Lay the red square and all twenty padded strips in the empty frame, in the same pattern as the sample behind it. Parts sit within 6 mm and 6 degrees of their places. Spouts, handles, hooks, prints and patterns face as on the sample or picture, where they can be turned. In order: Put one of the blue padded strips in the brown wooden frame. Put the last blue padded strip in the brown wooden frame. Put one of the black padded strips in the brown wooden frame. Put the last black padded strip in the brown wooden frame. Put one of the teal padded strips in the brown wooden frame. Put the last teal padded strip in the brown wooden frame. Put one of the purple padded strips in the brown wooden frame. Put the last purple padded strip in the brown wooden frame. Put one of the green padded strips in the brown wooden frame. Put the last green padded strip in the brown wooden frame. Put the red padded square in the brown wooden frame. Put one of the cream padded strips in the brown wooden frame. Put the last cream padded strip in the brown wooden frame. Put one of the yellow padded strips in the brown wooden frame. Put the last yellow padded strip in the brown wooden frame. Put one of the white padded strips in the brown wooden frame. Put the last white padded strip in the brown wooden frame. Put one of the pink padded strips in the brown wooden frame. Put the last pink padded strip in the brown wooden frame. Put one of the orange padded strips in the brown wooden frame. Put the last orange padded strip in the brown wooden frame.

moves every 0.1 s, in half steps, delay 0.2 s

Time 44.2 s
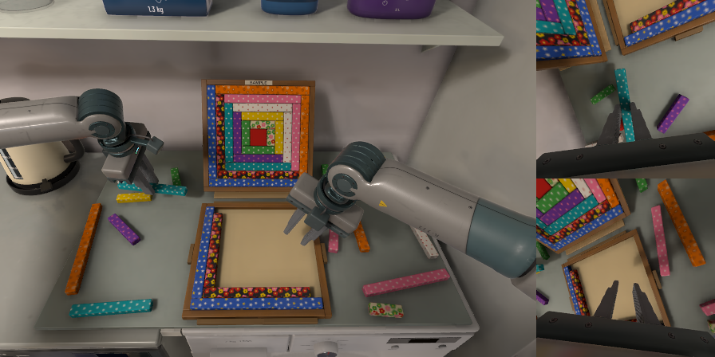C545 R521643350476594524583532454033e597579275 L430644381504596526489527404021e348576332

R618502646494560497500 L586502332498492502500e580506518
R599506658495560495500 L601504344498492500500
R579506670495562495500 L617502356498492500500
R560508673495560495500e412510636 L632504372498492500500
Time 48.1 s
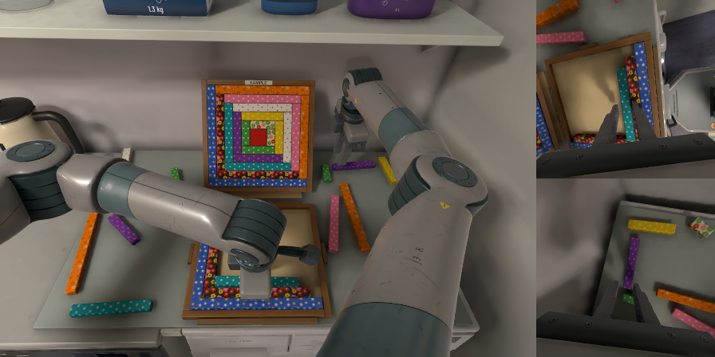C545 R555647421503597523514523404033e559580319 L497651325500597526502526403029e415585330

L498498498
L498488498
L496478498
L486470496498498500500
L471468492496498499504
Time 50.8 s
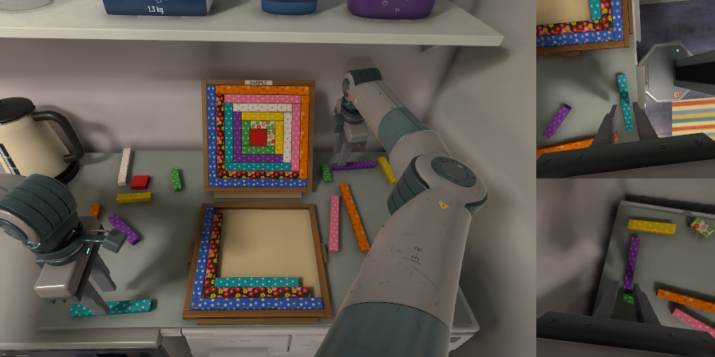C545 R555648421503597523514523404033e559580319 L426647312500600500509500400033e344589329

L496536498
L496530498
L498522498
L498512498
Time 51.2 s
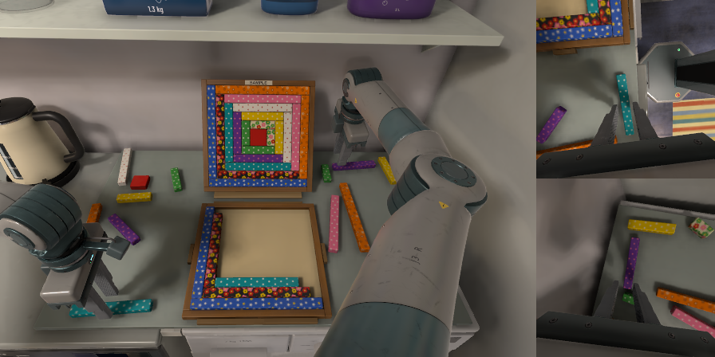C545 R555648421503597523514523404033e559580319 L426653312500600500509500400033e343593328

L498506498500500500477
hold
hold
hold
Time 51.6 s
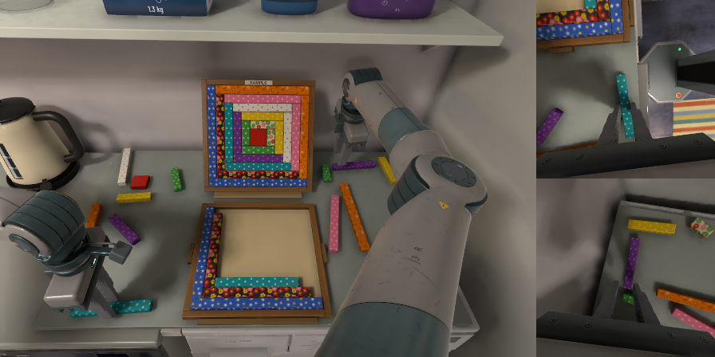C545 R555647421503597523514523404033e559580319 L426655312500600500509500400020e343594327

L498498500
L498488500
L500476500500498500500
L508462503500492500500
L519454511500484500500
L548452530500460500500
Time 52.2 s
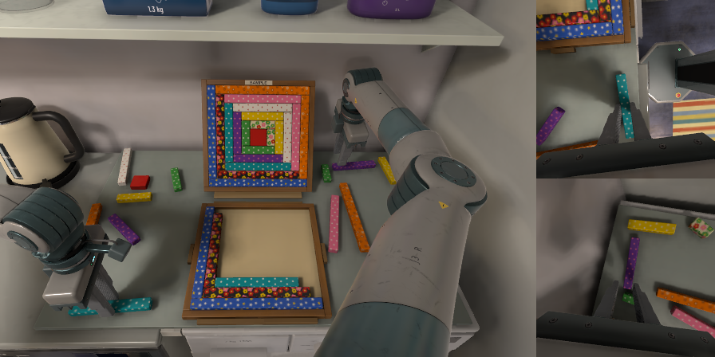C545 R555648421503597523514523404033e559580319 L426653312500600500509500400020e343593328

L578456550500436500500
L608466570500412500500
L625474581502400500500
L634484588502392500500
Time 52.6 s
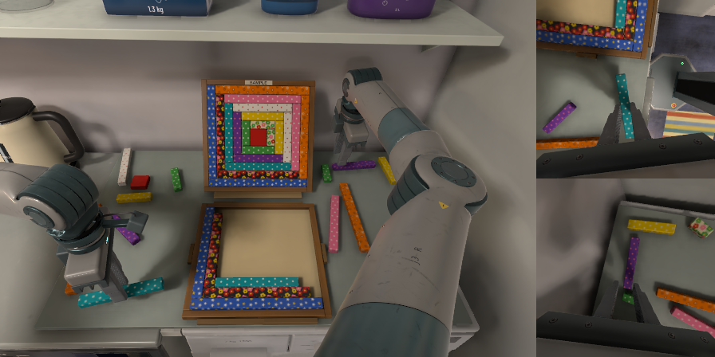C545 R555647421503597523514523404033e559580319 L436645319500600499538500408020e353588332

L638492590502388498500
L638502590502388498500
L636508590504390499500
L625512581504398499500
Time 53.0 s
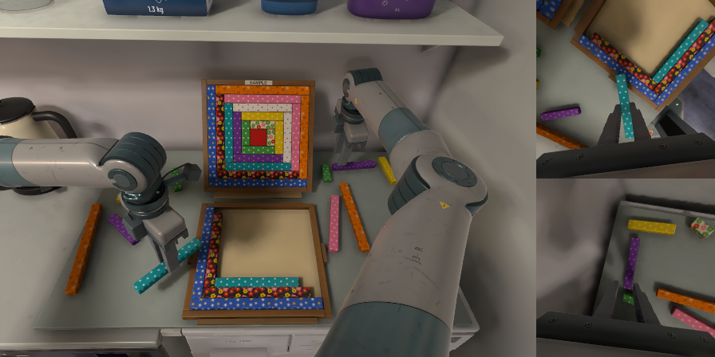C545 R555648421503597523514523404033e559580319 L458644334499600499584500446020e374588335

L606512570504412499500
L576510550504436499500e582500490
L546508532502460498500e547496494
L522504515502480498500e523496497
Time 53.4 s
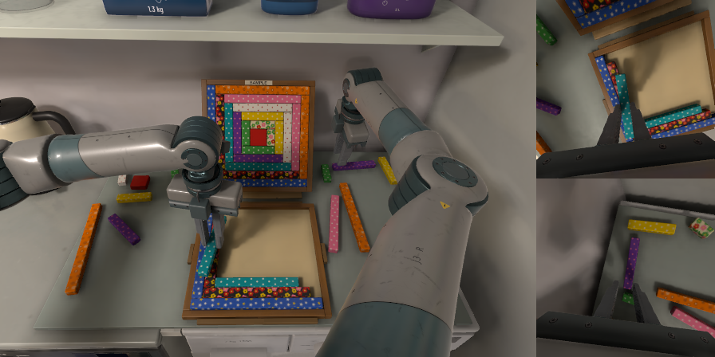C545 R555648421503597523514523404033e559580319 L476646346499600499600501494020e393589334

Le508498499
hold
hold
L498498498
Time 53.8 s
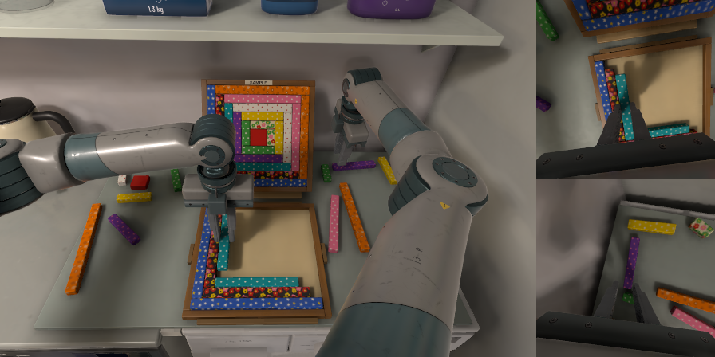C545 R555648421503597523514523404033e559580319 L479647348500600500600500502020e395588334

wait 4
R498512498 L499512496
R500526498 L499524494
R500536498502500498500 L497530494
R498536498 L495528493
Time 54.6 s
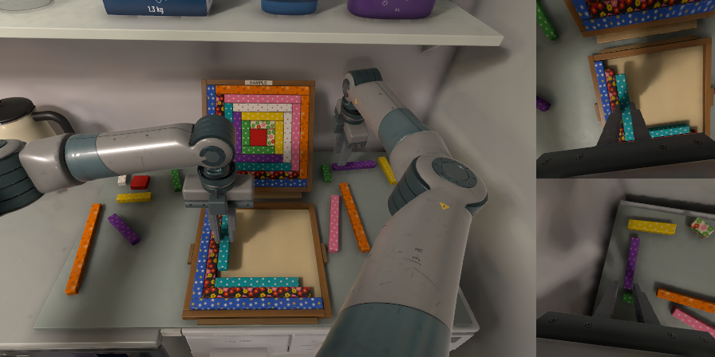C545 R555649421503597523514523404033e559581320 L479648348500600500600500502020e395589334

R498528498 L489520491
R499518496 L487512488
R499510496 L489504489
R496504498500498500477 L493500493500500500510
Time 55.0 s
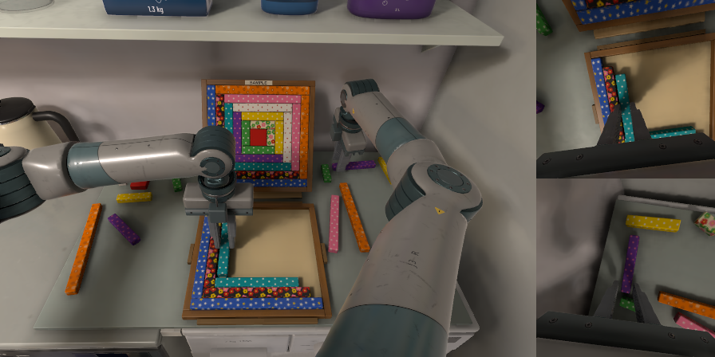C545 R555655421503597524514523404033e559584319 L478652347500600500600500502020e394592333

L497498496500500500508
L496498498
R498498498500500500500
R498496498
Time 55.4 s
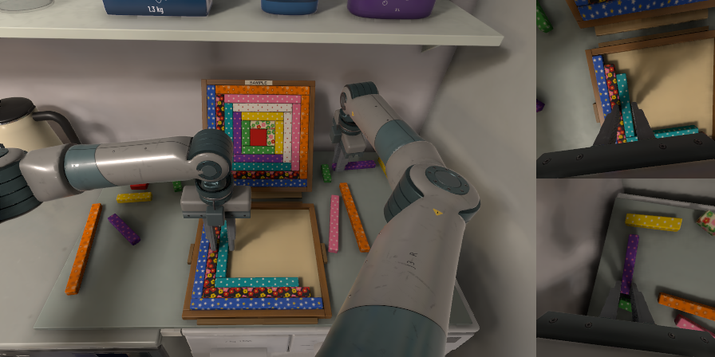C545 R555655421503597524515523404021e559584319 L477653346500600500600500502028e393592334

R498486498 L498488498
R499472496 L496478498
R497458490500494500500 L490468501500498500500
R497450475500484500500 L475466503500492500504
R493454449500460500500 L442468513500478500500
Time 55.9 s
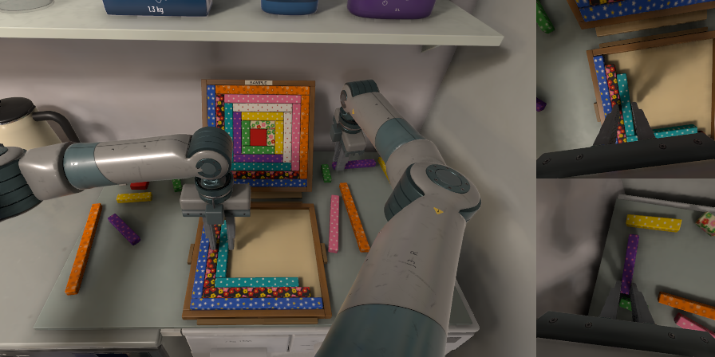C545 R555653421503597524515523404021e560583319 L477650347500600500600500502028e393591334

R490458418500436500500 L407470520500464500500
R488468392500414502500 L371476528500450500500
R484476371500400502500 L353482531500444500500
R482482361498392502500 L342488534500440500500e357492496
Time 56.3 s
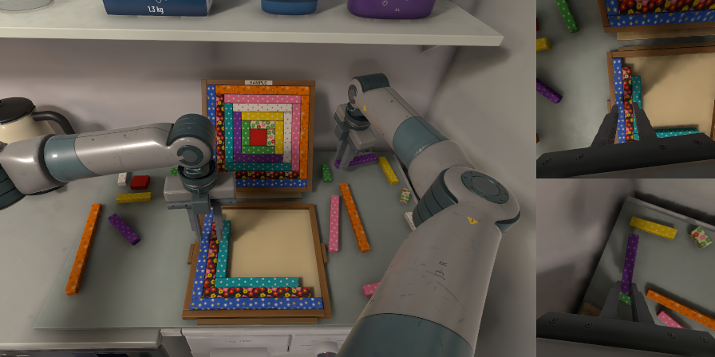C545 R554647413498597524536523410021e567581314 L468646349500600500599500515032e387590335

R478488356498388502500 L338496536500438500500e350476489
R474490356498388502500 L338500537500436500500e353476481
R470494355498388502500 L340508536500438502500e362488472
R464496356498388502500 L355512532500444502500e383502469
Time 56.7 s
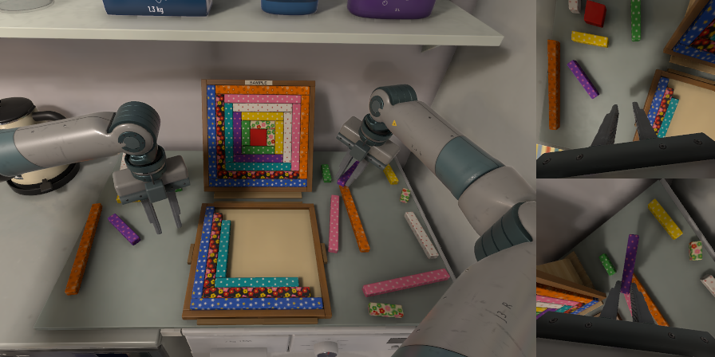C545 R552644389484597518584523451021e585580294 L440645355500600500586499550032e358588333

R460496358498388502500 L374514526500452502500e405506470
R456498359498386502500 L409510518500466500500
R449500362498386502500 L442508511500478500500
R439500367498386502500 L471504504
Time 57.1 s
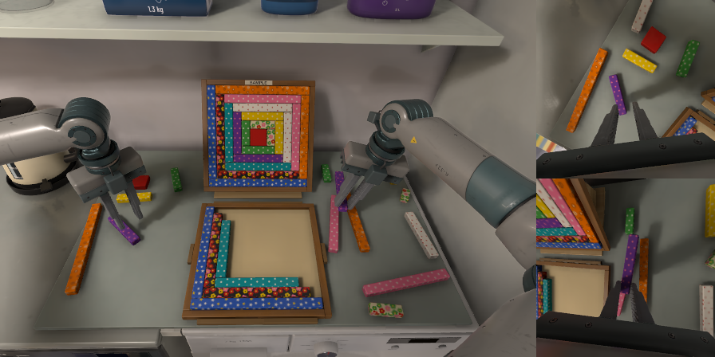C545 R547644367477597505597523508021e592579283 L419647359500600500569500573032e340588328

R430502374498388502500
R418504385498388502500
R407506395498388502500e484510528
R394508412498388500500e471514553
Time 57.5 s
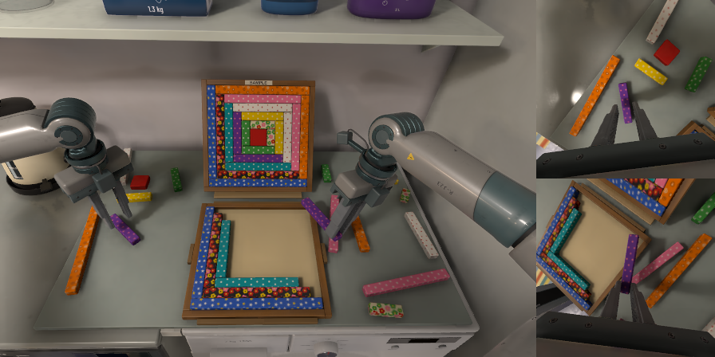C545 R537644347478597491574523563021e595580279 L416647360500600500565500576032e337589326

R388508429498390500500e458514573
R391508452498400500500
R403508469498414500500
R430506483500438502500
